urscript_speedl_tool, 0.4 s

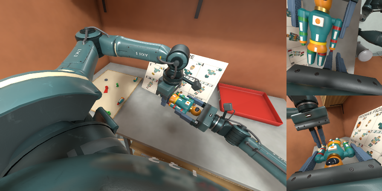R 180 369 325, -75 -5 66, 66 0 75, 102. L 95 357 330, -5 100 5, -65 0 -76, 12. Base. Head 47 44. Camera 523, 0 69 72, 100 0 0

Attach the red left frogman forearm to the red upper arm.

speedl(in_tool([-0.001, -0.002, 0.020, -0.07, 0.01, 0.01]), a=5) # right
rq_move(43) # right
speedl(in_tool([0.014, 0.000, 0.001, 0.00, 0.03, 0.02]), a=5) # left
rq_move(228) # left
set_base([0.000, 0.000, 0.000])
set_head([0.00, 0.00])
